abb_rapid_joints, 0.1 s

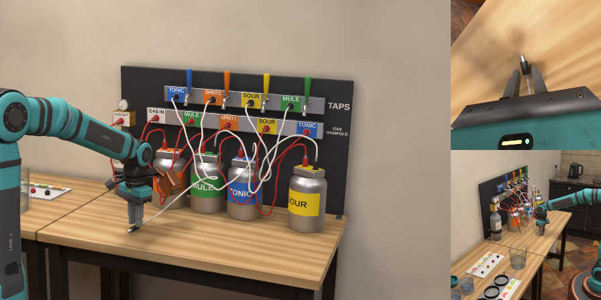R joints 27 -2 118 0 65 15, 542 -243 812, -1 0 -100, 67 74 0, 24. Camera -1216 -551 1493, 97 2 -24, 2 -100 3
MoveAbsJ [26.7,-1.9,117.7,-0.1,64.5,15.2], vmax, fine, tool0;
g_MoveTo 24.5;

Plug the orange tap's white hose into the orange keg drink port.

MoveAbsJ [26.8,-1.5,118.7,0.0,63.1,15.2], vmax, fine, tool0;
